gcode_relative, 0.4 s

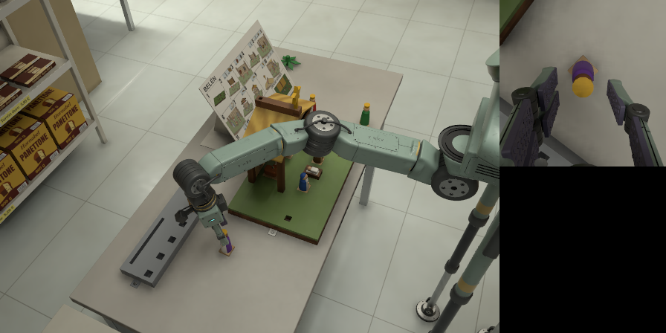R 743 345 99, -12 -12 -99, -69 72 0, 50. Base. Camera 289 904 1142, 35 -57 -74, -89 -45 -7

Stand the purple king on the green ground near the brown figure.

G91 G1 X-1.8 Y-1.8 Z-35.1
